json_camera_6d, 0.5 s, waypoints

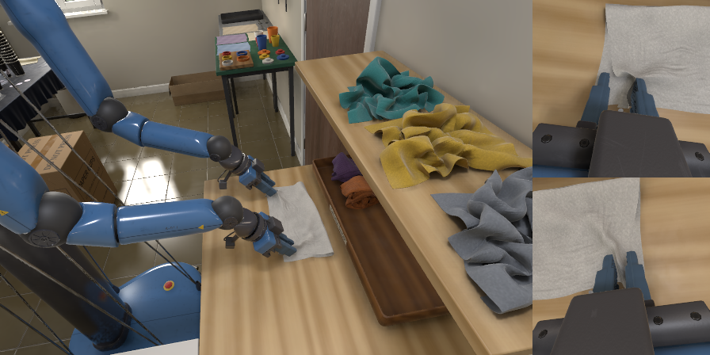R 60 185 768, 66 48 58, 21 62 -76, 15. L 14 34 949, 68 53 52, 7 65 -76, 29. Base. Camera 668, -8 -76 -65
{"right": {"position": [0.060, 0.185, 0.768], "rotation": [0.720, -0.622, -0.307, 0.210, 0.618, -0.758], "gripper": 0.015}, "left": {"position": [0.014, 0.034, 0.949], "rotation": [0.734, -0.549, -0.400, 0.072, 0.649, -0.758], "gripper": 0.029}, "base": [0.000, 0.000, 0.000]}

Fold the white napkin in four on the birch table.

{"right": {"position": [0.050, 0.180, 0.699], "rotation": [0.780, -0.571, -0.257, 0.203, 0.619, -0.759], "gripper": 0.046}, "left": {"position": [-0.023, -0.034, 0.948], "rotation": [0.786, -0.475, -0.395, 0.019, 0.658, -0.753], "gripper": 0.046}, "base": [0.000, 0.000, 0.000]}
